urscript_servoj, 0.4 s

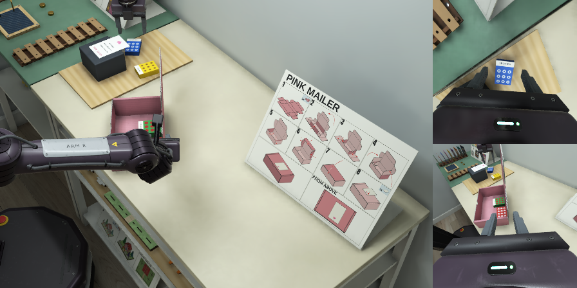R joints 68 47 -86 66 -49 47 30, 573 -153 1008, 2 87 -50, 100 -4 -3, 36. L joints 51 62 -67 61 -70 -13 170, 476 515 875, 1 7 -100, 100 -7 0, 74. Torso joints 847. Base. Camera 649 -1207 2090, 5 69 -73, 100 -7 0
servoj([1.1888, 0.8122, -1.4943, 1.1514, -0.8483, 0.8265, 0.5233]) # right
rq_move(171) # right
servoj([0.8955, 1.0736, -1.1662, 1.0622, -1.2255, -0.2305, 2.9601]) # left
rq_move(83) # left
set_torso([0.847])
set_base([0.000, 0.000, 0.0000])

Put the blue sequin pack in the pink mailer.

servoj([0.8871, 1.0644, -1.1701, 1.0485, -1.2068, -0.2308, 2.9498]) # left
set_base([0.000, 0.000, -0.0001])
